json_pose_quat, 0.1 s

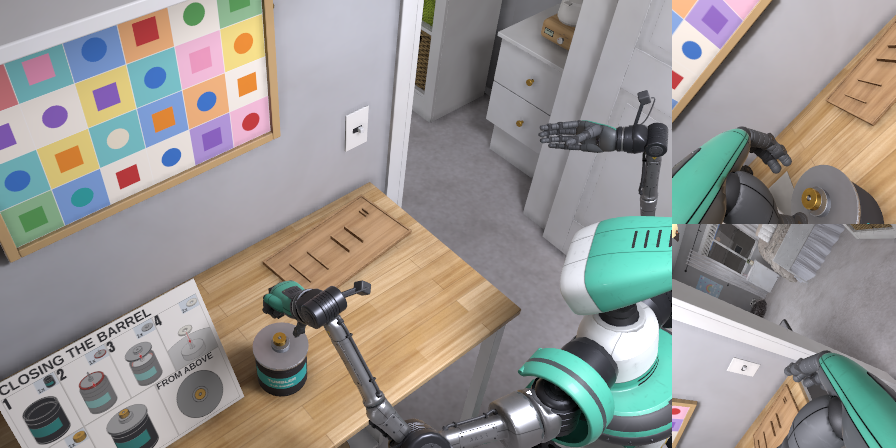R 448 -291 315, 50 86 -1, 79 -47 -39, 96, tips 15 -12 123, 21 106 124, 4 106 125, -13 107 122, -28 104 102. L 564 480 217, 16 8 -98, -96 24 -14, 52, tips 15 -13 125, 24 -80 125, 6 -80 125, -10 -41 66, -21 -39 59. Base. Camera -101 1040 1394, 48 -50 -72, -71 -70 1
{"right": {"position": [0.448, -0.291, 0.315], "rotation": [0.464, -0.676, -0.225, -0.527], "gripper": 0.096, "thumb": [0.015, -0.012, 0.123], "index": [0.021, 0.106, 0.124], "middle": [0.004, 0.106, 0.125], "ring": [-0.013, 0.107, 0.122], "little": [-0.028, 0.104, 0.102]}, "left": {"position": [0.564, 0.480, 0.217], "rotation": [0.085, -0.617, 0.782, -0.019], "gripper": 0.052, "thumb": [0.015, -0.013, 0.125], "index": [0.024, -0.080, 0.125], "middle": [0.006, -0.080, 0.125], "ring": [-0.010, -0.041, 0.066], "little": [-0.021, -0.039, 0.059]}, "base": [0.000, 0.000, 0.000]}

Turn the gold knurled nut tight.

{"right": {"position": [0.449, -0.291, 0.315]}, "left": {"position": [0.562, 0.479, 0.220], "rotation": [0.089, -0.617, 0.782, -0.021]}}
